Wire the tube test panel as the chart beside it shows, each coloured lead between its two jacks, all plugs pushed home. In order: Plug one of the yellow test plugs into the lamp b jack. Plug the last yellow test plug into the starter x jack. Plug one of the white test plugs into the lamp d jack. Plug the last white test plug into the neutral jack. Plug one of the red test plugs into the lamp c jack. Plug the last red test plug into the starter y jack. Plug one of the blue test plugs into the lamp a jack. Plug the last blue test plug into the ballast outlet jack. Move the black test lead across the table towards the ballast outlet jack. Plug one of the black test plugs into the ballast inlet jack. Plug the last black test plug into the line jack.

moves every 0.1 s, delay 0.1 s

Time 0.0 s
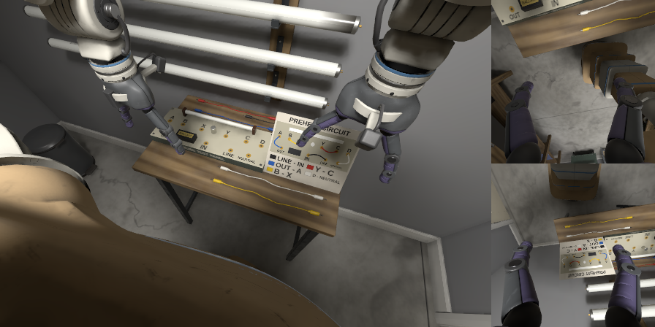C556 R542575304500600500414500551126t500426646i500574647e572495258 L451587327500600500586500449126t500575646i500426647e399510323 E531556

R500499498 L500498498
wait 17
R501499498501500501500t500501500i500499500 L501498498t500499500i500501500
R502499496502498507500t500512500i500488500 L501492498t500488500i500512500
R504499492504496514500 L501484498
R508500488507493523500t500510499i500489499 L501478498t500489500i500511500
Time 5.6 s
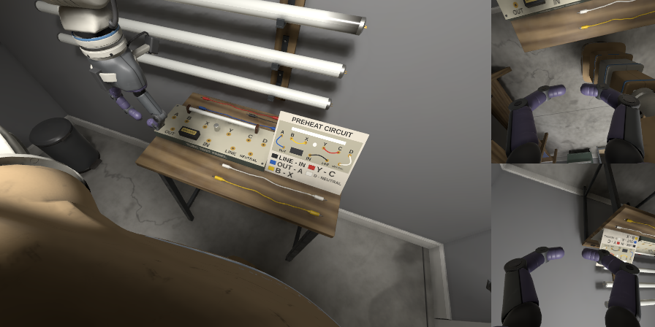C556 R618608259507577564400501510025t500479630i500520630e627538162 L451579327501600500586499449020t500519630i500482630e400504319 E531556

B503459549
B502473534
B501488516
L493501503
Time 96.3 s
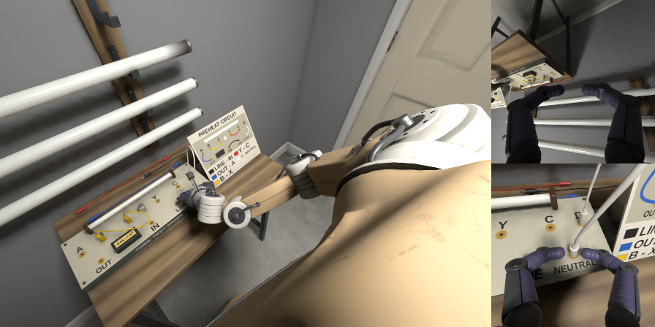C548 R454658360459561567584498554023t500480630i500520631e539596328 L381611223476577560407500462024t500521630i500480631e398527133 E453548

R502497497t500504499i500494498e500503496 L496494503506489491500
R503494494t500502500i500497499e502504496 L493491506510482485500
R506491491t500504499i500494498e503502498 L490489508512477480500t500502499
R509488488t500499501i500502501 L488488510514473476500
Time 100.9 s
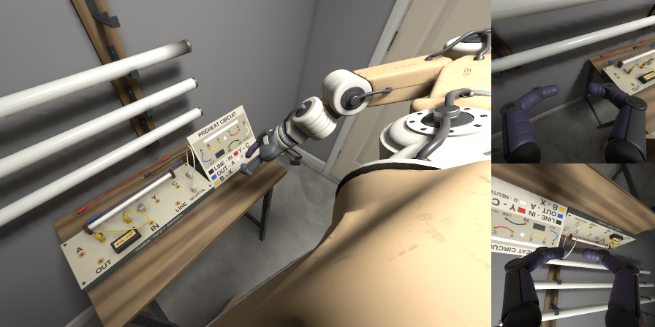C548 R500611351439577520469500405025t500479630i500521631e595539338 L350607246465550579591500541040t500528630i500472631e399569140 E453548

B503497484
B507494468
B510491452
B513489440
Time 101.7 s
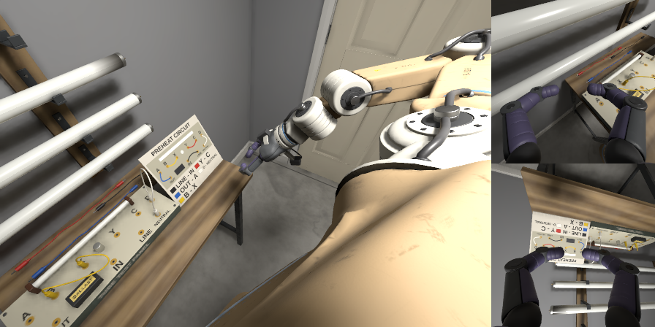C548 R500611351439577520469500405025t500479630i500521631e593539340 L350607246465550579591500541040t500528630i500472631e401569136 E453548

B511490449
B508493464
B504497482
hold
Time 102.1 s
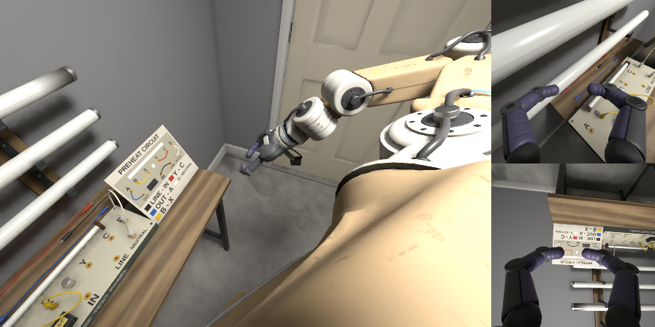C548 R500611350439577520469500405025t500479630i500521631e595539338 L350607246465550579591500541040t500528630i500472631e400569138 E453548

hold
hold
hold
hold
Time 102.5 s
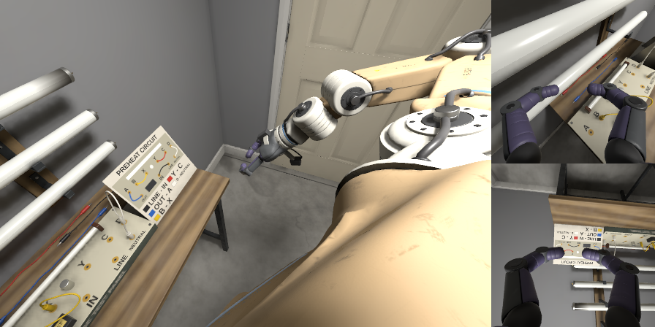C548 R500611351439577520469500405025t500479630i500521631e595539339 L350607246465550579591500541040t500528630i500472631e399569140 E453548

hold
hold
R501500499 L501500499
R501504499e499505501 L501504499e501510502
R501511499e499511501 L501511499e503521503
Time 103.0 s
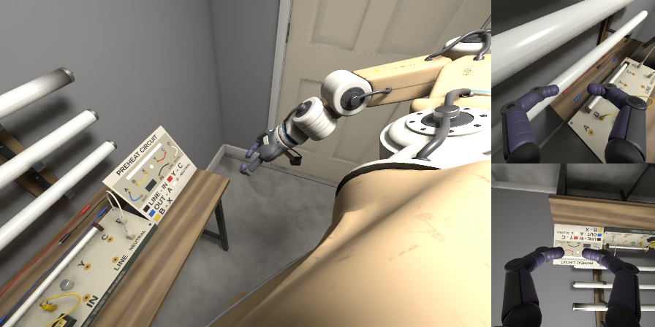C548 R500611351439577520469500405025t500479630i500521631e595539338 L350607246465550579591500541040t500528630i500472631e399569140 E453548

R501518499e498517501 L501519499e504529503
R500524500e498520502 L501524500e504533504
R501526500e498522502 L500525499e504533504
R501523499e499522501 L501523499e503531503
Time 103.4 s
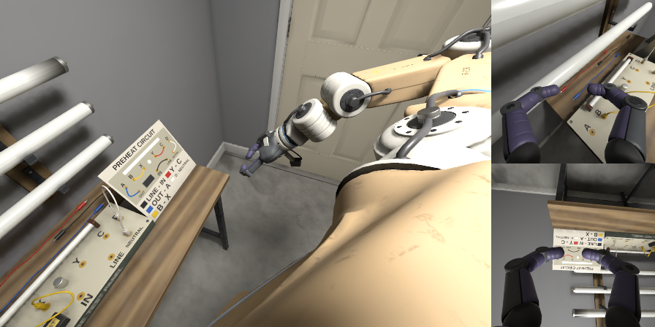C548 R500613350439577520469500405025t500479630i500521631e595537339 L351609246465550579591500540040t500528630i500472631e401571141 E453548

R501521499e499522501 L501521499e502529503
R501522499e499522501 L501521499e501528503
R501522499e498522501 L500522499e501528503
R501523499e499522501 L501523500e502529503
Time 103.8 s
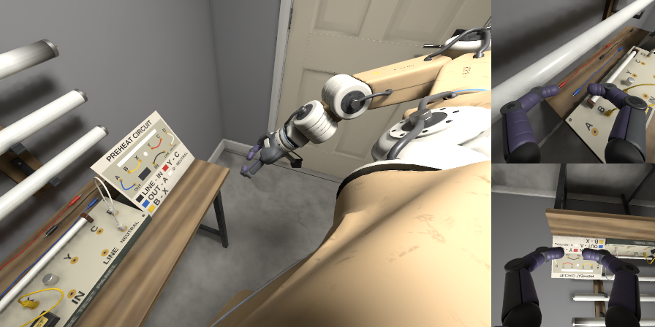C548 R500613350439577520469500405025t500479630i500521631e595537339 L351609246465550579591500541040t500528630i500472631e402574141 E453548

R501521499e499522501 L501522500e502528503
R501519500e499520501 L501519499e502527503
R501520499e498520501 L500519499e501527503
R501520499e498520502 L501520499e501528504
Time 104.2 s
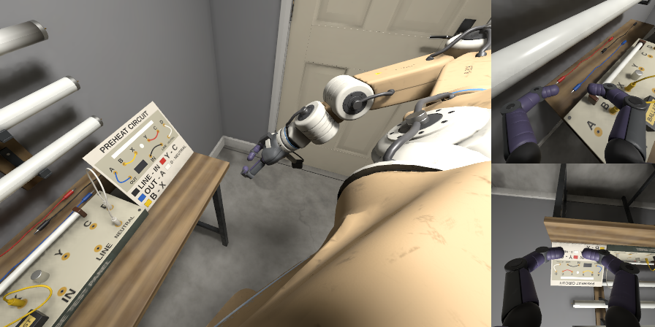C548 R501613350439577520469500405025t500479630i500521631e596536338 L352609245465550579591500541040t500528630i500472631e404576141 E453548

R500517499e499519501 L500517500e501528504
R500511500e499514501 L501511499e500523504
Le500514504
hold
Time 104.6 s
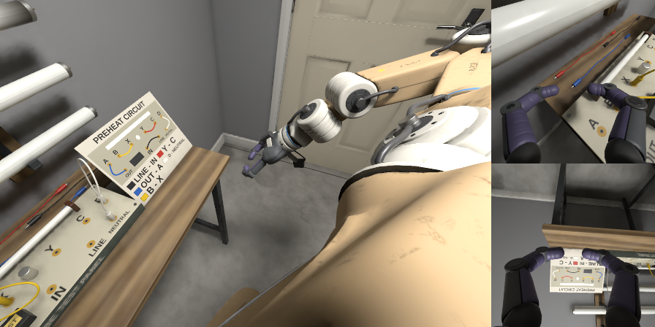C548 R501611349439577520469500405025t500479630i500521631e596535338 L352607244465550579591500541040t500528630i500472631e405579142 E453548

hold
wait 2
E502500
E515499
E539498
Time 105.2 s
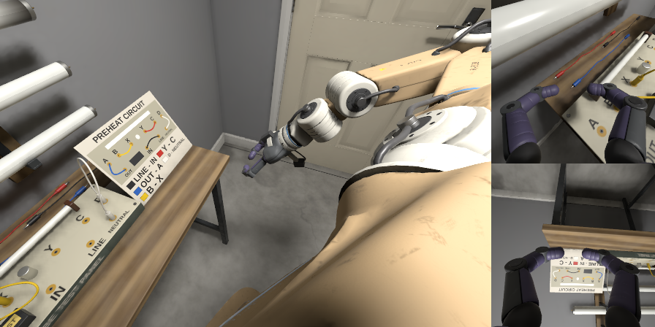C548 R502611349439577520469500405025t500479630i500521631e596535338 L352607245465550579591500540040t500528630i500472631e405580142 E453548

E571497
E602496
E630494
E651493
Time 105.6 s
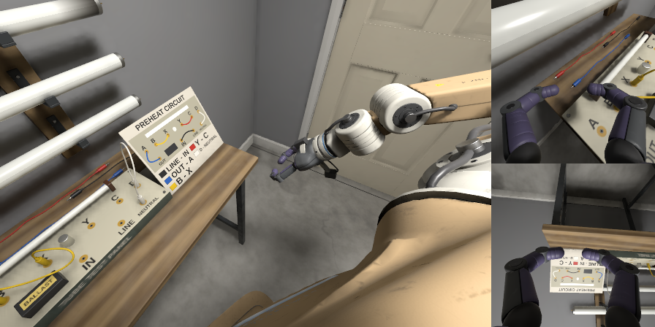C548 R528611346445577533448500414025t500479630i500521631e617535313 L359607277484550585598500519040t500528630i500472631e388580166 E466548

E664493
E667493
E662493
E651493
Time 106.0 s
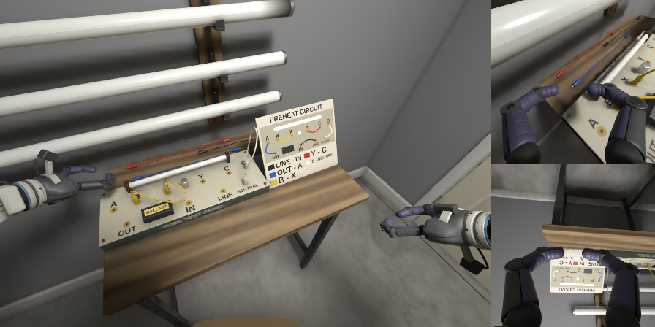C546 R591611305476577559407500463025t500479630i500521631e643535226 L415608353538550578590500456040t500528630i500472631e371581246 E503546

E631494
E603495
E568497
hold
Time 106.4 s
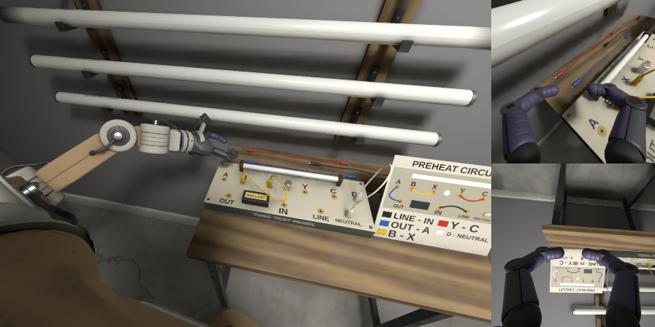C545 R617612243513577563402500520025t500479630i500521631e617536148 L496608379575550544551500414040t500528630i500472631e401581314 E536545

hold
hold
hold
hold
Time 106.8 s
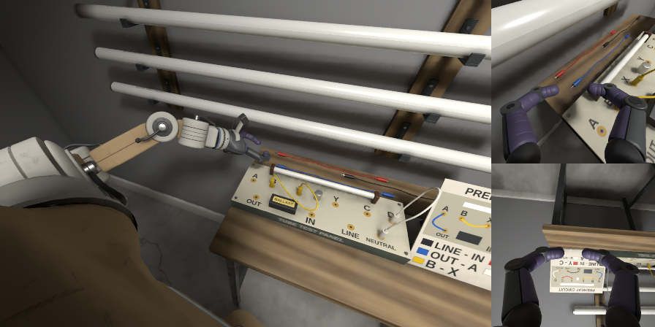C544 R618612228521577561405500532025t500479630i500521631e606536134 L515608378580550534540500408040t500528630i500472631e412581326 E544544

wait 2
L500505509501501498500
L501512520502501496500
L502518528503501494500
L504521531504499493500
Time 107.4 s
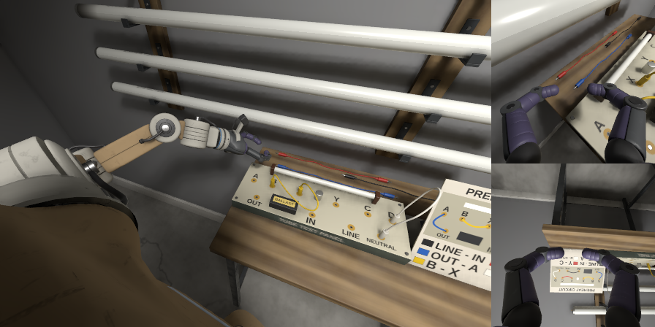C544 R618612228521577561405500532025t500479630i500521631e606536134 L516611382581547534539500408040t500528630i500472631e414583326 E544544

L508523529504496494500
L514523524505493495500
L520522517503491497500
L523521510500490500500
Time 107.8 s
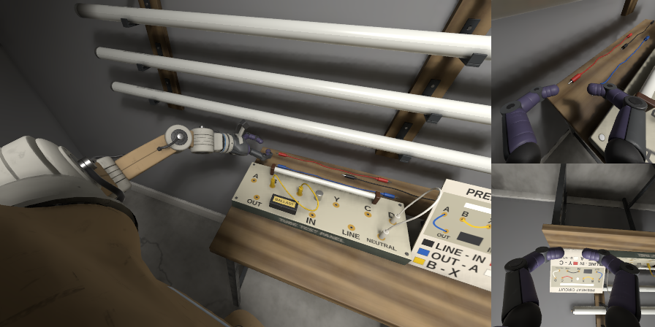C544 R618612228521577561405500532025t500479630i500521631e606536134 L519620394584538539542501409040t500528630i500472631e423590326 E544544

L524517505498491503500
L523515503496493505500
L520513502495495506500
L516511501495497506500
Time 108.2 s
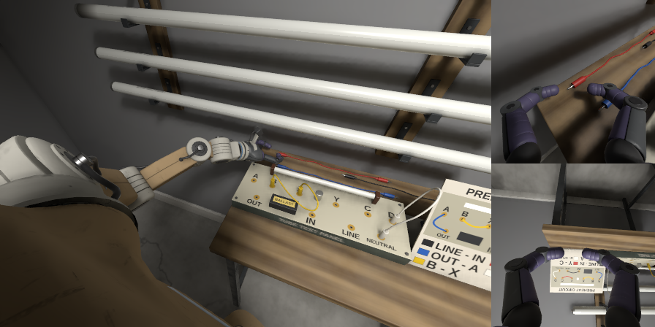C544 R618612228521577561405500532025t500479630i500521631e606536134 L529628398577542548552501415040t500528630i500472631e435595325 E544544

L510506500497498505500
hold
hold
hold
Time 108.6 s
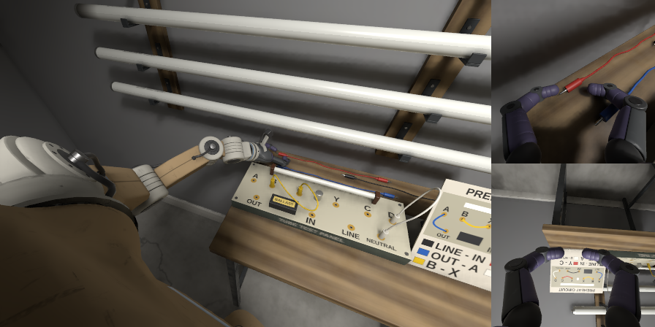C544 R618612228521577561405500532025t500479630i500521631e605536134 L533632398573549548555500416040t500528630i500472631e440595326 E544544

L500499500499500501500
L502500502497500503500
L503501503497500504500
L504502503497500504500
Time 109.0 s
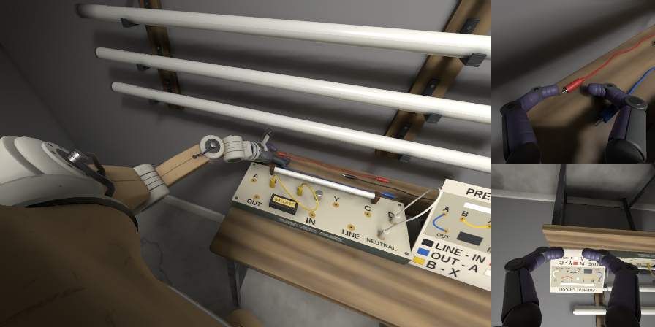C544 R618612228521577561405500532025t500479630i500521631e606536134 L534632399572551547555500416040t500528630i500472631e442595327 E544544

L504503502
L504503502
hold
L500500500
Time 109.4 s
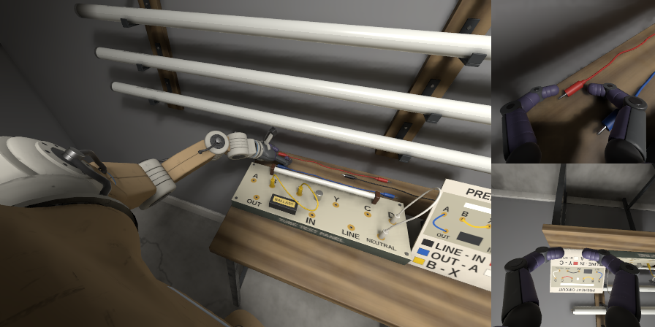C544 R618612228521577561405500532025t500479630i500521631e606536134 L535634400570555546555500416040t500528630i500472631e445593329 E544544

hold
Lt500493500i500505500
hold
hold
Li500505500
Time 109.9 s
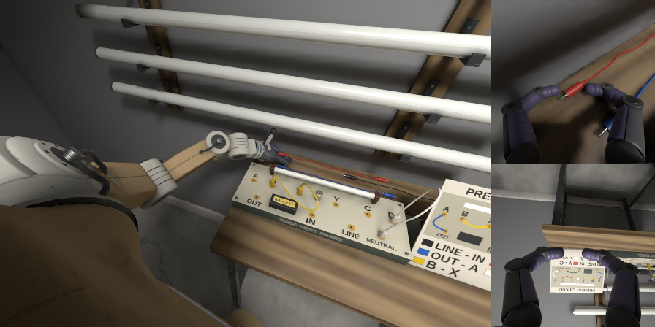C544 R618612228521577561405500532025t500479630i500521631e606536134 L536634400570555546555500416032t500523630i500474630e445593329 E544544

Li500505500
Lt500504500
Li500505500
hold
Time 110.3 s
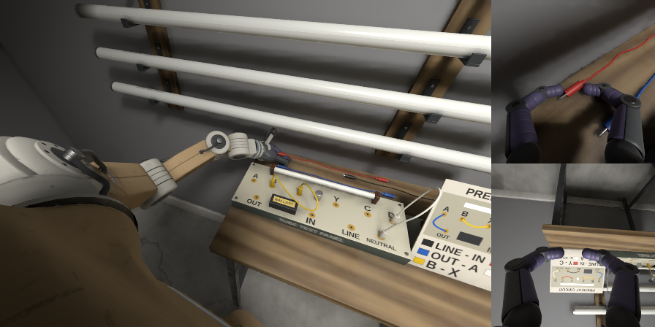C544 R618612228521577561405500532025t500479630i500521631e606536134 L536634400570555546555500416026t500522630i500479630e445593329 E544544

Li500504501
Li500504501
Li500505501
Li500505500
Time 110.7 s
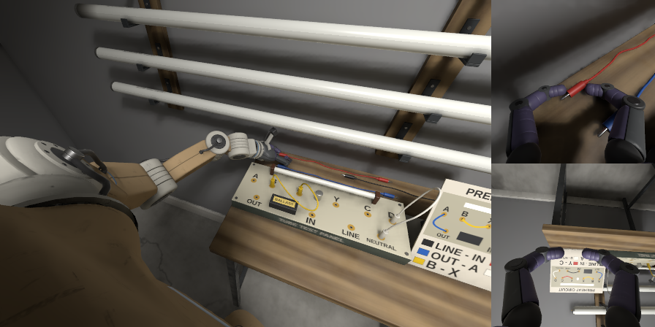C544 R618612228521577561405500532025t500479630i500521631e606536134 L536634400570555546555500416026t500525629i500483631e445593329 E544544

Lt500498500i500501499
Lt500495499i500503498
Lt500493498i500506496
Lt500492498i500509496
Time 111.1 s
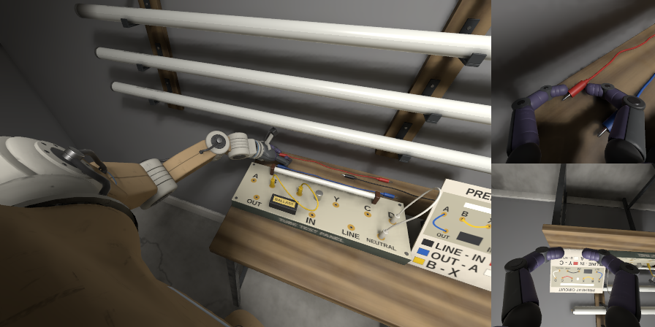C544 R618612228521577561405500532025t500479630i500521631e606536134 L536634400570555546555500416023t500525630i500485630e445593329 E544544

hold
L499499500t500495499i500506498
Lt500497500i500502501
Lt500498500i500499502
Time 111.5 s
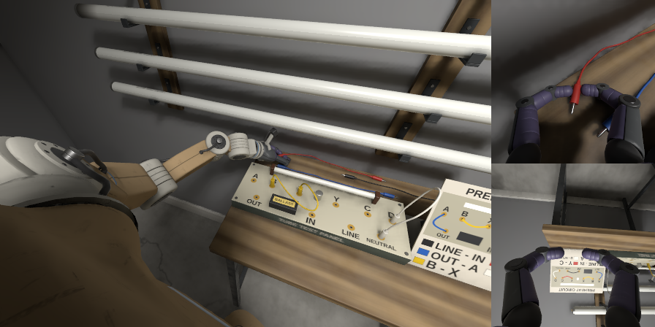C544 R618612228521577561405500532025t500479630i500521631e606536134 L536634400570555546555500416010t500518628i500492627e445593329 E544544

Lt500498500i500500501
Li500502499
Lt500497499i500504498
L498498499502500498500t500494498i500508496
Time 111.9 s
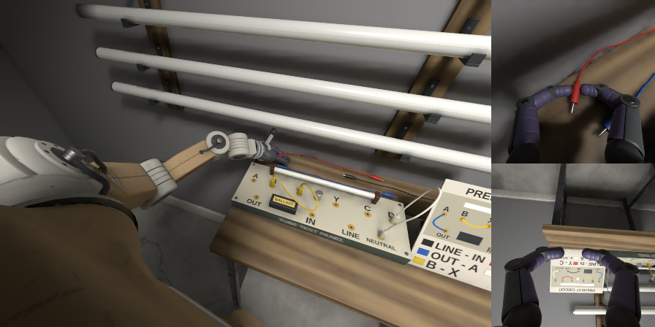C544 R618612228521577561405500532025t500479630i500521631e606536134 L536634400570555546555500416010t500518629i500491629e446593329 E544544

L495495498504499495500t500489494i500515491
L492490497506499492500t500486491i500519487
L489485495508500490500t500489493i500515491
L487481493508501491500t500489495i500513494
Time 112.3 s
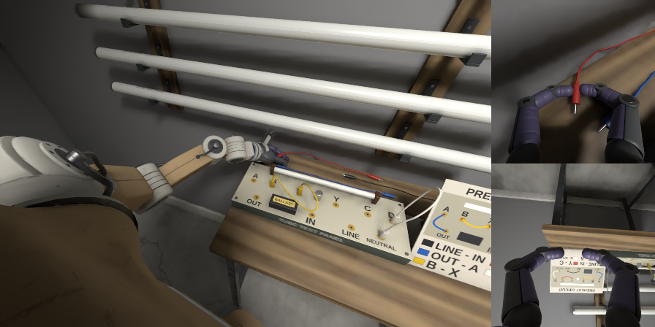C544 R618612228521577561405500532025t500479630i500521631e606536133 L534633399573548549555500417007t500517629i500493628e442595326 E544544

L486478491507502493500t500488494i500515493
L486475490505504495500t500486492i500517490e476496497
L487473489502506497500t500485490i500520487e476490503
L487472486500507500500t500483489i500521485e477486506
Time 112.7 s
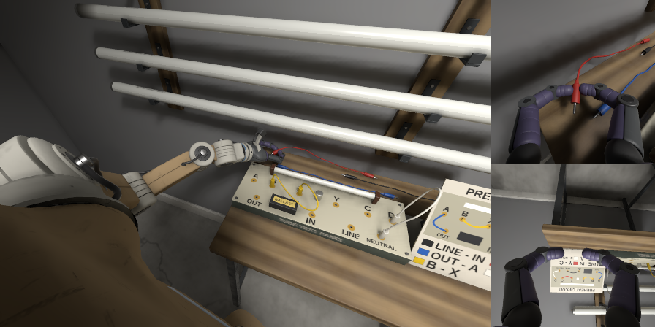C544 R618612228521577561405500532025t500479630i500521631e606536134 L529624396578536550553503415007t500516630i500493629e433596323 E544544

L489472482497508501500e479484507
L491473476496508501500e480484507
L491471470497508501500
L492470467498507499500
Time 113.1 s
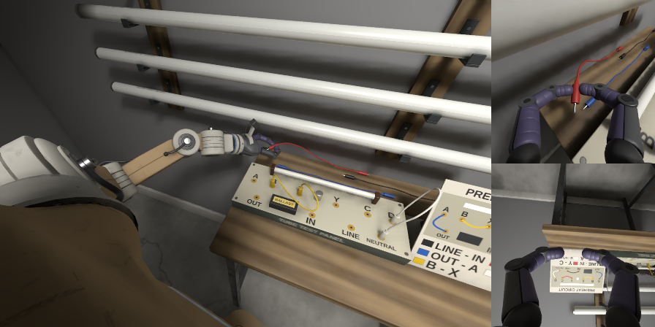C544 R618612228521577561405500532025t500479630i500521631e606536134 L525613389583538541544501410006t500516630i500493629e423591325 E544544

L493468469500505497500
L495466473501504495500
L497464479502504494500
L500462487503505493500
